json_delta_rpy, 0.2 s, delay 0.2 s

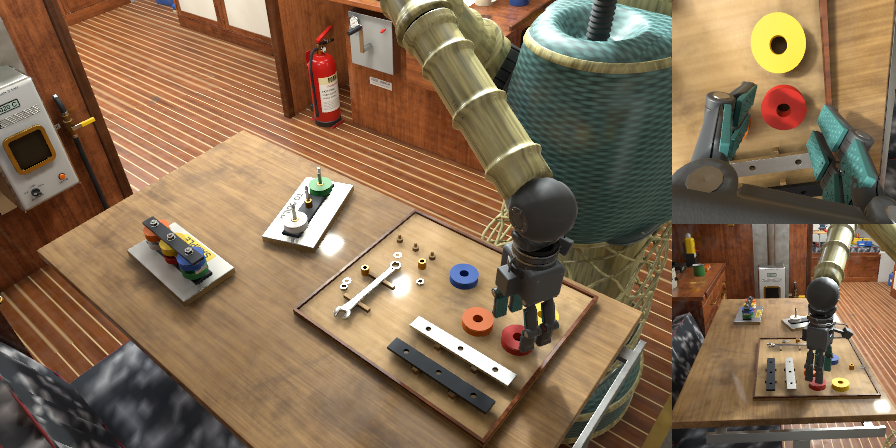R 572 255 911, 0 0 -100, 32 95 0, 64. Camera 1128 587 1653, -43 -63 -64, -78 62 -9

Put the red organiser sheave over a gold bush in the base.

{"arm": {"position": {"x": 0.4, "y": -0.3, "z": -1.8}, "rotation": {"roll": 0.0, "pitch": 0.0, "yaw": -3.4}}}
